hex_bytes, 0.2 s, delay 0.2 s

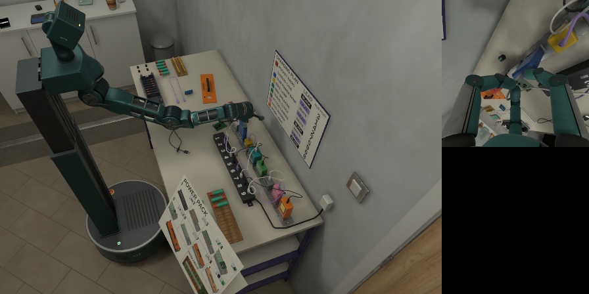R 131 1150 1141, 9 89 44, -82 32 -48, 14, tips 0 -9 136, 23 13 152, -8 5 136. Base. Camera 1298, 1 77 64, 100 -1 0

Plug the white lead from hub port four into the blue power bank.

80180682A800800800FFF800800800800800800800800800800800800
